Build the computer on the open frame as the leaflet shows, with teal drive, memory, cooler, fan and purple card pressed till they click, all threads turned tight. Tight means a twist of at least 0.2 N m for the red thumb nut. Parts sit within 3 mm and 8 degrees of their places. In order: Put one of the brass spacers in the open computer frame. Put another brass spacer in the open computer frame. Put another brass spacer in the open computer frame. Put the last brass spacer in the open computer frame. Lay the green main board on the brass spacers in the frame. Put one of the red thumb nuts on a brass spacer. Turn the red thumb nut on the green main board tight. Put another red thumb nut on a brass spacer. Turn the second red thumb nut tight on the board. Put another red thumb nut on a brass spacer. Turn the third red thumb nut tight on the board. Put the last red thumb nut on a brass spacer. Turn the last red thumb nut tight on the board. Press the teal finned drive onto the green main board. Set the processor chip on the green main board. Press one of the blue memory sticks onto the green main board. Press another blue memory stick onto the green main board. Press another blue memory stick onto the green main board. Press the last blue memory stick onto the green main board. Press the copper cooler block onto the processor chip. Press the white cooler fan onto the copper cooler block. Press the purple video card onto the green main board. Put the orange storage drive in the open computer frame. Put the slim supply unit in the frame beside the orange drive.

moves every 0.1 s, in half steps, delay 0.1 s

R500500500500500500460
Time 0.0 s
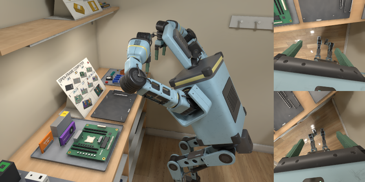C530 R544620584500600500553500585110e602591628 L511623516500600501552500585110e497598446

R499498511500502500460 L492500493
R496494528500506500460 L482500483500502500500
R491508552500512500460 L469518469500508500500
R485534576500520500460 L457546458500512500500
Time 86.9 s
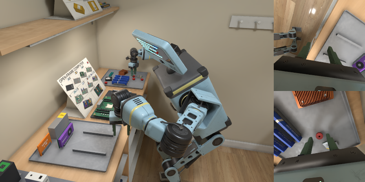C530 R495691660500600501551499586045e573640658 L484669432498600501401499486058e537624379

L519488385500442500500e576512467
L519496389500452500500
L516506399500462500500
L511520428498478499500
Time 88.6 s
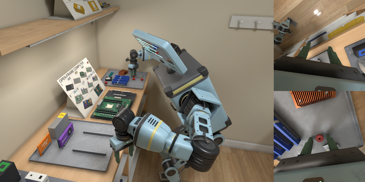C530 R495695660501600500551499586045e572640658 L489671399499600500418499442058e559630370

R500500500500500500464
hold
hold
hold
R502476501
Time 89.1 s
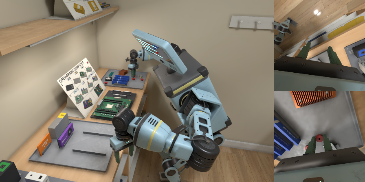C530 R495695660501600500551499586024e572639658 L489671399499600500418499442058e559630370

R500452496
R498440467500492500500
R495442435500484500500
R491462406500478500500e476504502
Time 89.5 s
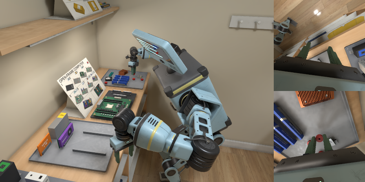C530 R495686657500600500549500587024e572639658 L489671399499600500418499442058e559630370

R489482386500474500500e464506503
R488494379500468500500e451504502
R488496379498464499500
R489498377498462499500
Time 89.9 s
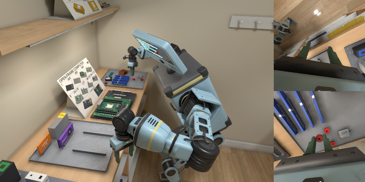C530 R492681631500600501528499596024e561639659 L489671399499600500418499442058e559630370

R488498374498460499500
R487498376500458500500
R487498376500456500500
R487498376498454499500
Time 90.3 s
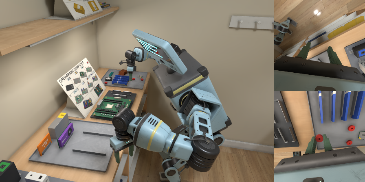C530 R489680604500600501498499600024e541638656 L489671399499600500418499442058e559630370

R489498377498454499500e382492456
R489498377500452500500e382488445
R488496379499452502500
R487496376497454501500
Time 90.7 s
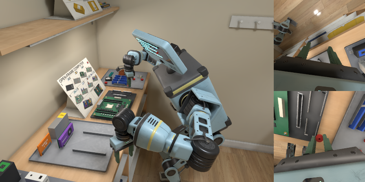C530 R487680577500600501463499593024e515636645 L489672399499600500418499442058e559631370

R487496376498454499500
R489498377500454500500e403488399
R489498377500456500500
R489498377499458502500
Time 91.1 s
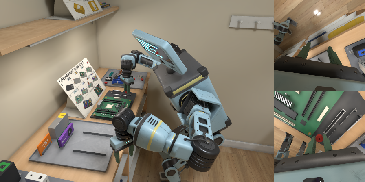C530 R484679554501600501437500578024e498635629 L488671399499600500418499442058e559630370

R490498375497460501500
R489498377497462501500e450494382
R489498377500464500500e460490383
R489498377500468500500
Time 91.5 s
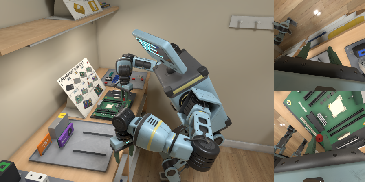C530 R482679527500600500417500555024e483634604 L488672399499600500418499442058e559630370

R490500379499472502500
R491512394499478502500
R492524413497484501500
R496530447497492501500
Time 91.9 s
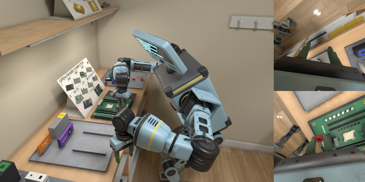C530 R480680502500600501407500536024e478634579 L489671399499600500418499442058e559630370

R498530478
R499518497
R499506502500500500500
hold
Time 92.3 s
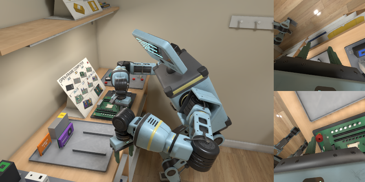C530 R479685494500600500406500533024e478637572 L489671399499600500418499442058e559630370

hold
R500504500
R502510501
R502512501
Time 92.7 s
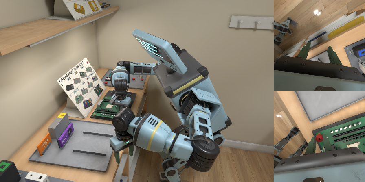C530 R479686495500600500405500533024e478637572 L489671399499600500418499442058e559630370

R500510500
R500508500
R500508500
R500508500
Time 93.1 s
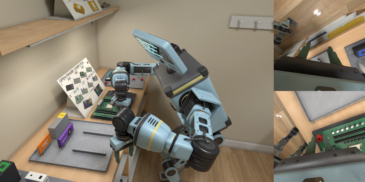C530 R479688495500600500405500533024e478638572 L489671399499600500418499442058e559630370

R500504500500508500500
R500502500500548500500
R500502500500590500500e500494500
R500502500500610500500
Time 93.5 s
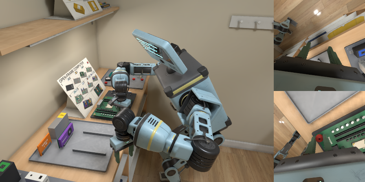C530 R479689494500600500416500554024e478639572 L489671399499600500418499442058e559630370

R500502500500616500500
R500502500500616500500
R500502500500614500500
R500502500500614500500
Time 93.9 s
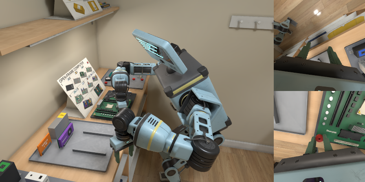C530 R479689495500600500495500600024e478638572 L489671399499600500418499442058e559630370

R500502500500616500500
R501502498500616500500e500494500
R501502498500616500500
R501502498500616500500
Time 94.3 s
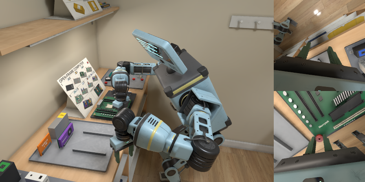C530 R479689495500600500572500569024e478637572 L489671399499600500418499442058e559630370

R501502498500616500500
R499502497500616500500
R499502497500616500500
R499502497500616500500
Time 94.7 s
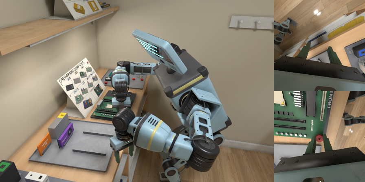C530 R480689495500600500600500501024e478637572 L489671399499600500418499442058e559630370

R499502497500614500500
R499502497499616502500e500492500
R499500497499616502500
R497500496500616500500
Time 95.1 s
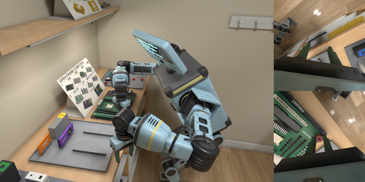C530 R480689495500600500558500419024e478636572 L489672399499600500418499442058e559631370

R497500498500616500500
R497500498499616502500
R497500498501616503500
R497500498501616503500
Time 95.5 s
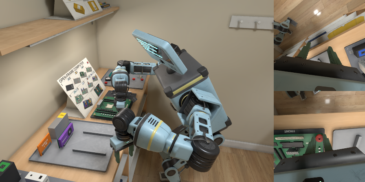C530 R480689495501600500487500401024e478636572 L489671399499600500418499442058e559631370

R498500499499616502500e501488498
R498500499500612500500
R497500501500576500500
R497500501500532500500
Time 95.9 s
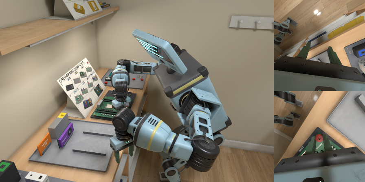C530 R480689494500600500417500444024e478634572 L489671399499600500418499442058e559630370

hold
hold
R498500499500500500510
hold
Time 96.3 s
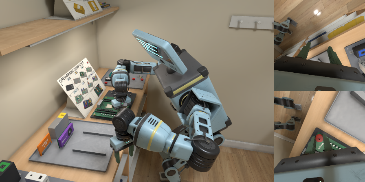C530 R480689494500600500415500447024e478634572 L489671399499600500418499442058e559630370

hold
R500500500
R500500500500496500500
R500500500500460500500
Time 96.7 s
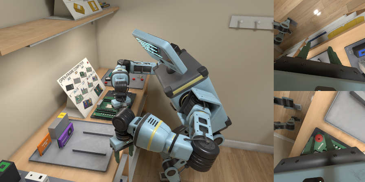C530 R479689494500600500415500447034e478634572 L489671399499600500418499442058e559630370

R501500503500416500500
R502500501500392500500
R500500500500386500500
R500500500500384500500
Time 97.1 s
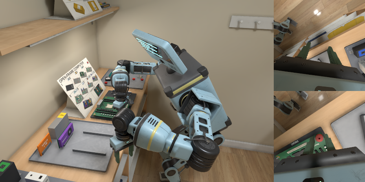C530 R479689495500600500471500404034e478636572 L489671399499600500418499442058e559630370

R500500500500384500500
R500500500500384500500e500498500
R500500500500386500500
R500498500500386500500
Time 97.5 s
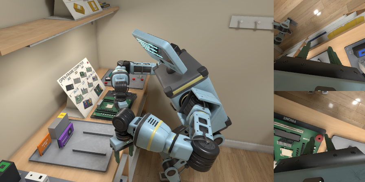C530 R479689495501600500545500411034e478636572 L489672399499600500418499442058e559630370

R500500500500384500500
R500500500500384500500
R500500500500386500500
R500500500500386500500
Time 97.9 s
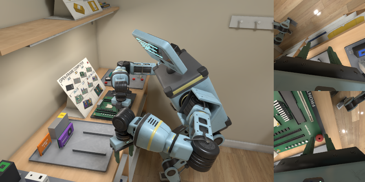C530 R479689495500600500597500475034e478637572 L489671399499600500418499442058e559630370

R500500500500384500500e500498500
R502500501500384500500
R502500501500384500500
R500500500500386500500
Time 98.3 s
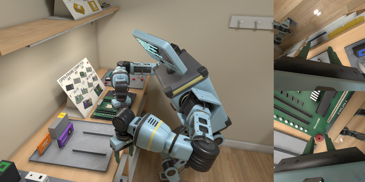C530 R480689495500600500582500557034e478637572 L489671399499600500418499442058e559631370

R499502502501384498500
R499502502501384498500
R500500500500386500500e500498500
R499498497500386500500
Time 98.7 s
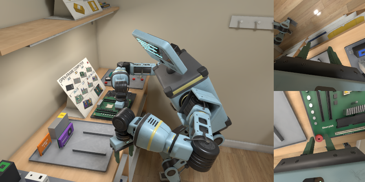C530 R480689495500600500501500600034e478638573 L488671399499600500418499442058e559631370

R500498500500384500500
R500500500500384500500
R500502500500384500500
R500500500500386500466e500496496
